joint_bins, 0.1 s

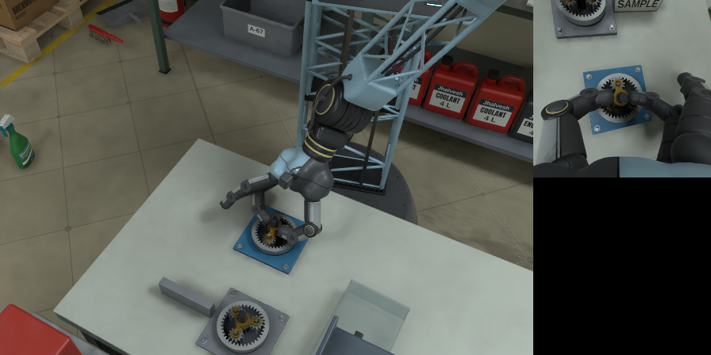R joints -34 58 -38 131 -8 -26 141, 633 -102 44, 45 -34 -82, -45 -88 12, 20, tips 0 -24 157, 30 98 174, 0 19 160, -30 109 170. Torso joints 695. Camera 1208 16 903, -62 -14 -77, -23 97 0

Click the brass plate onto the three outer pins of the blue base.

128 128 128 128 128 128 128 7 128 132 125 128 127 129 128 122 122 128 128 128 128
